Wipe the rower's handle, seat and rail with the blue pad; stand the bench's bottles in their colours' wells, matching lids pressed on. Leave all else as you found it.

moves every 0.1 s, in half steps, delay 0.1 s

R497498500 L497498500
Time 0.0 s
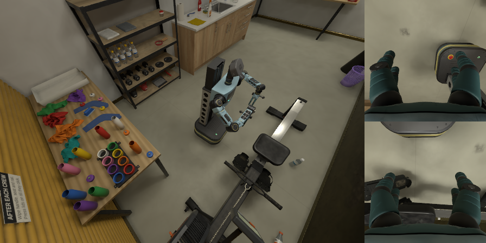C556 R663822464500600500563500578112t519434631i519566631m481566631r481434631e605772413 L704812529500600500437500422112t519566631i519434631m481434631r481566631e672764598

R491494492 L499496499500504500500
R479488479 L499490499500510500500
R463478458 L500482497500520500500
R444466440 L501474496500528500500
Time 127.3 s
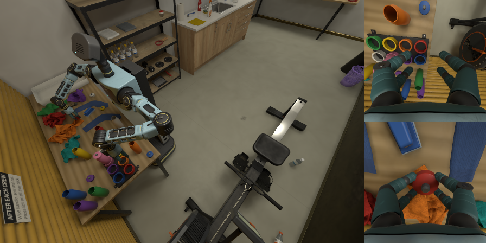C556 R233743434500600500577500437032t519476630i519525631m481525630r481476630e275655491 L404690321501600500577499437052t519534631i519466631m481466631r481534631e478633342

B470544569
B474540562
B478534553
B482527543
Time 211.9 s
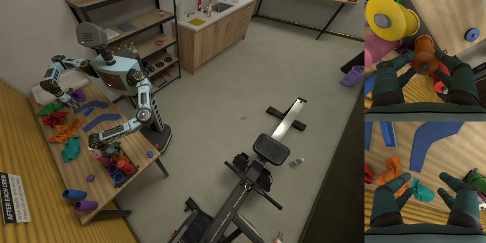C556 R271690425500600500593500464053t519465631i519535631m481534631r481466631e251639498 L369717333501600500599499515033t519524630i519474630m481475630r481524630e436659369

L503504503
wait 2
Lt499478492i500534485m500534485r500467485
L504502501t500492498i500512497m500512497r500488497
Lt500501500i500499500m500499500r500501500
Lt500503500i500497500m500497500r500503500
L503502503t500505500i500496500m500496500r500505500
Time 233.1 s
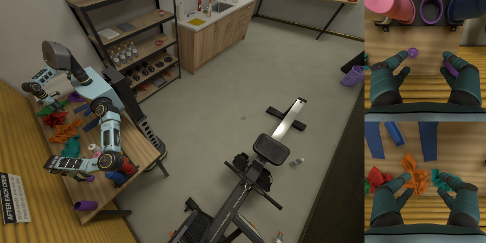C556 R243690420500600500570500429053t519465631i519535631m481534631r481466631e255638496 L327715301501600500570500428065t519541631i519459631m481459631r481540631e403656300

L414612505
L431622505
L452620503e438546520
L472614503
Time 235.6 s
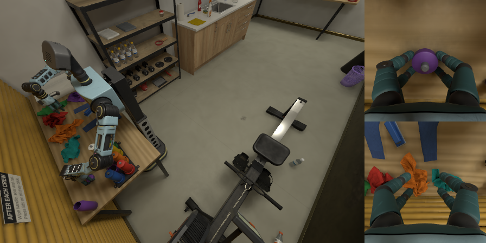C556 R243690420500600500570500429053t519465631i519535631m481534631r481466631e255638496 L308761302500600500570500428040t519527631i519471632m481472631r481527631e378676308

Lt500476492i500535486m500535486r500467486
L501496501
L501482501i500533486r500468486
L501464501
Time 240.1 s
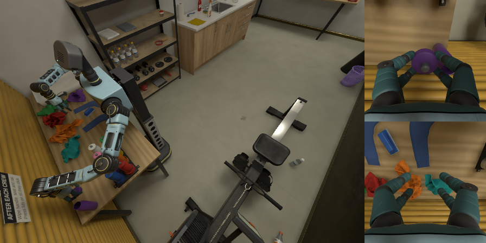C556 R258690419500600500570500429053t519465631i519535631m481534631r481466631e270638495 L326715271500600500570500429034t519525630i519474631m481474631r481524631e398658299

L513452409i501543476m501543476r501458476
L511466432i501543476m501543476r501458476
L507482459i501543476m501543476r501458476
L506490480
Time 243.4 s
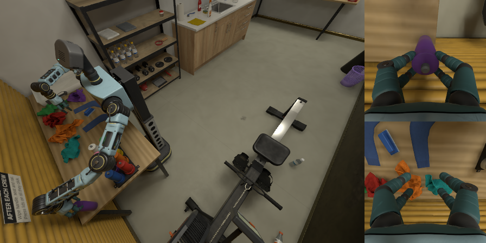C556 R259690420500600500571500429053t519465631i519535631m481534631r481466631e270639494 L331723256499600499570499429033t519525630i519475630m481475630r481524631e393659300

L513460527
L523434551
L536418583
L545424611
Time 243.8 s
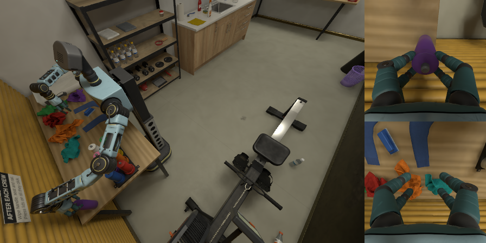C556 R258690418500600500570500429053t519465631i519535631m481534631r481466631e270639495 L332720258500600499570500429033t519525630i519475630m481475630r481524631e398658299

L550440628
L552452633e583480504
L553460637e578476506
L555462638e569478509
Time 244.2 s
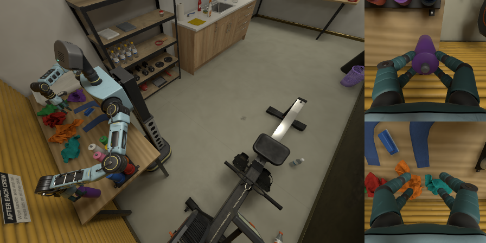C556 R259690419500600500570500429053t519465631i519535631m481534631r481466631e270639495 L339709276499600498570499429033t519525630i519475630m481475630r481524631e413655298

L555464641
L556466640
L552474633
L548484620
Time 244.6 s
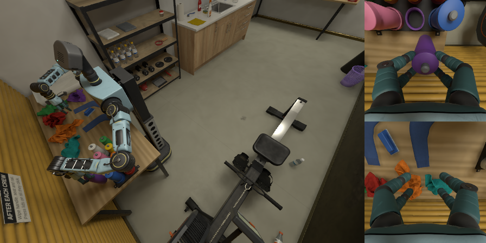C556 R258690419500600500570500429053t519465631i519535631m481534631r481466631e270639495 L346704298499600498570499429033t519525630i519475630m481475630r481524631e423652300

L536500592
L526512562
L516514535
hold
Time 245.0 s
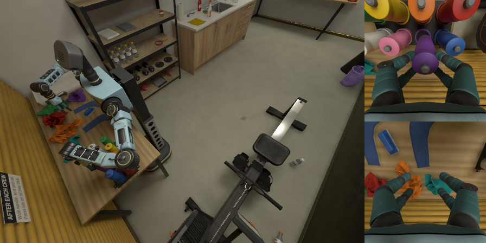C556 R258690419500600500570500429053t519465631i519535631m481534631r481466631e270639495 L353703313500600499570499429033t519525630i519475630m481475630r481524631e428651301

hold
hold
L503500503501500499500
hold
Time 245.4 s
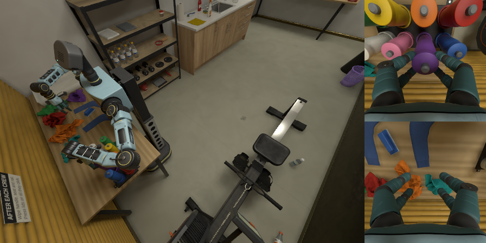C556 R258690419500600500570500429053t519465631i519535631m481534631r481466631e270639495 L353704315500600499570500429033t519525630i519475630m481475630r481524631e429652302

hold
hold
L497512500
L493526499
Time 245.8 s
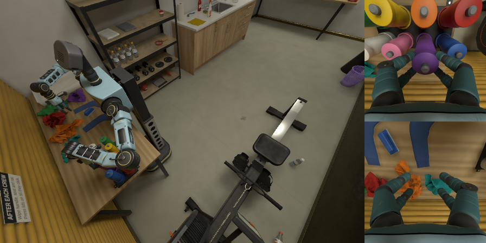C556 R258690419500600500570500429053t519465631i519535631m481534631r481466631e270639495 L353704315501600500570500429033t519525630i519475630m481475630r481524631e428652301

L493542499
L496552499
L499554501
L501552501
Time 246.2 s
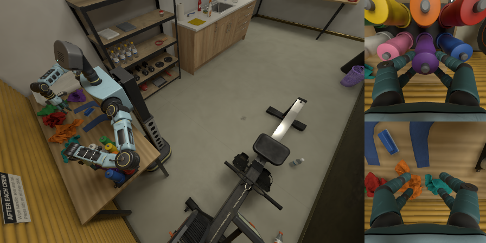C556 R258690419500600500570500429053t519465631i519535631m481534631r481466631e270639495 L352710315501600500570500429033t519525630i519475630m481475630r481524631e427654301

L503544503
L503534503
L501520501
Lt499474490i500539480m500539480r500461479
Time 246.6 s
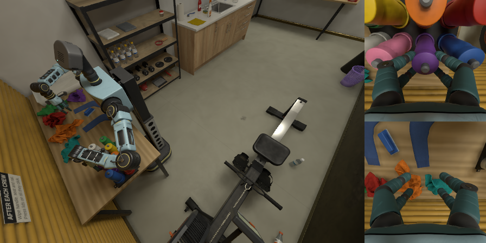C556 R258690419500600500570500429053t519465631i519535631m481534631r481466631e270639495 L352717315501600500570500429033t519525630i519475630m481475630r481524631e427656302

Lt499479493i500531486m500531487r500469486
Lt499477492i500535484m500534484r500465483
Lt499474490i500539480m500538481r500461480
Lt499471488i500542476m500542477r500458476
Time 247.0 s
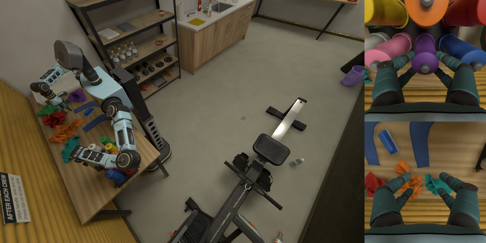C556 R258690419500600500570500429053t519465631i519535631m481534631r481466631e270639495 L352718315501600500570500429034t519525630i519475630m481475630r481524631e427657302

Lt499478492i500534484m500533485r500467484
Lt500492498i500512497m500512497r500488497
L503500500t500501500i500499500m500499500r500501500
L503498500t500503500i500497500m500497500r500503500
L501494499t500505500i500496500m500495500r500505500
L501480499t499515501i500486500m500486500r500516500
L503458500t499517501i500484500m500484501r500518500
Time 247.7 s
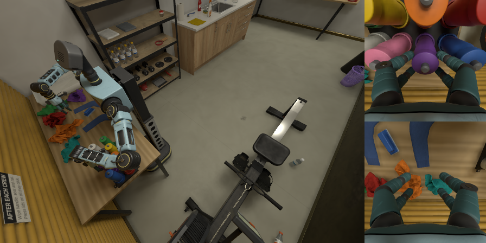C556 R258690419500600500570500429053t519465631i519535631m481534631r481466631e270639495 L352718315501600500570500429043t520529630i519470631m481471630r481529631e427657302

L504430501t499510501i500489500m500489501r500511500
L507404499t500502500i500496500m500496500r500504500
L524388490r500499500
L541380478i500501500
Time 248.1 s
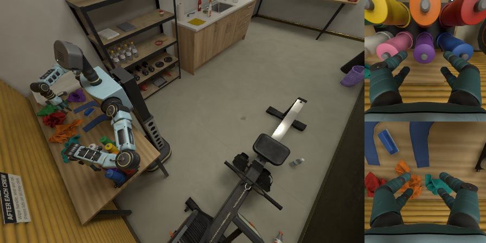C556 R258690419500600500570500429053t519465631i519535631m481534631r481466631e270639495 L353707315500600500570500429067t519542631i519458631m481458631r481542631e427654302

L566388467
L585400457
L593416454
L589428455
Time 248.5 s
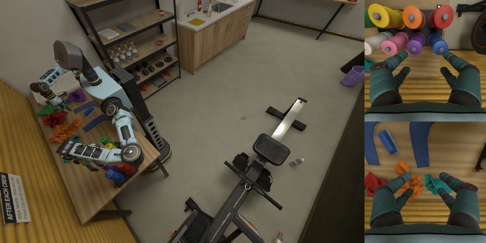C556 R258690419500600500570500429053t519465631i519535631m481534631r481466631e270639495 L362690309500600500570500429066t519541631i519459631m481459631r481541631e436646304

L573444463
L554460471
L534476483
hold
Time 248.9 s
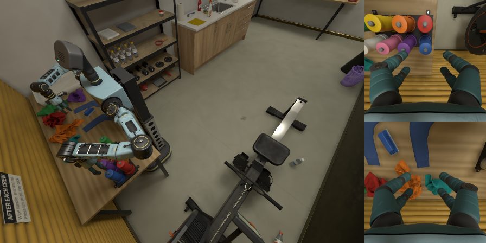C556 R259690419500600500570500429053t519465631i519535631m481534631r481466631e270639495 L373682304500600500570500429066t519541631i519459631m481459631r481541631e447639312

hold
hold
hold
hold
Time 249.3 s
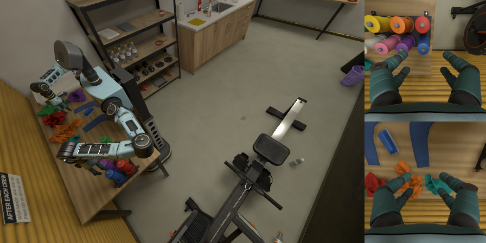C556 R258690419500600500570500429053t519465631i519535631m481534631r481466631e270639495 L375680303501600500570500429066t519541631i519459631m481459631r481541631e449638313

hold
hold
hold
hold
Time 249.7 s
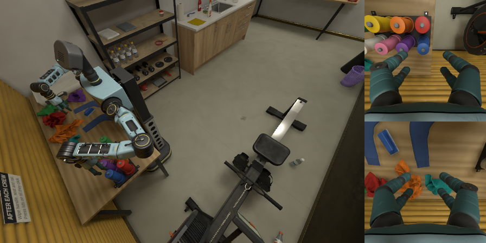C556 R258690419500600500570500429053t519465631i519535631m481534631r481466631e270639495 L375680303501600500570500429066t519541631i519459631m481459631r481541631e449638313

hold
hold
hold
hold
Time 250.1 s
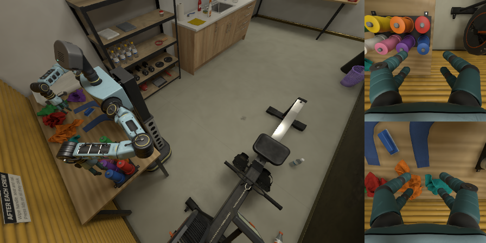C556 R258690419500600500570500429053t519465631i519535631m481534631r481466631e270639495 L375680303501600500570500429066t519541631i519459631m481459631r481541631e449638313

hold
hold
hold
hold
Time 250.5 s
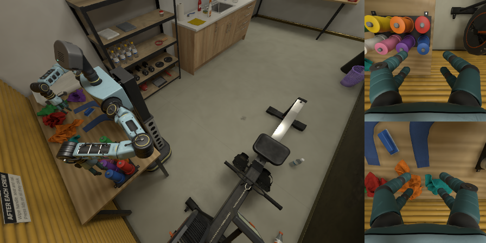C556 R258690419500600500570500429053t519465631i519535631m481534631r481466631e270639495 L375680303501600500570500429066t519541631i519459631m481459631r481541631e449638313

hold
hold
hold
hold
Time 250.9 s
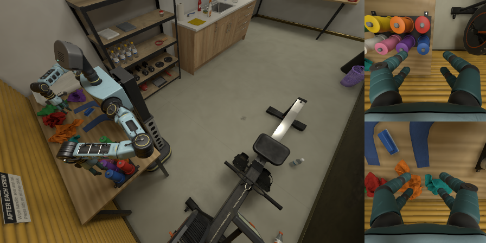C556 R258690419500600500570500429053t519465631i519535631m481534631r481466631e270639495 L375680303501600500570500429066t519541631i519459631m481459631r481541631e449638313

hold
hold
hold
hold
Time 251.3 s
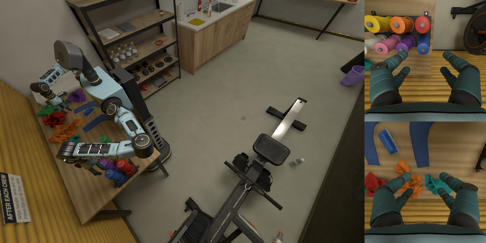C556 R258690419500600500570500429053t519465631i519535631m481534631r481466631e270639495 L375680303501600500570500429066t519541631i519459631m481459631r481541631e449638313

done
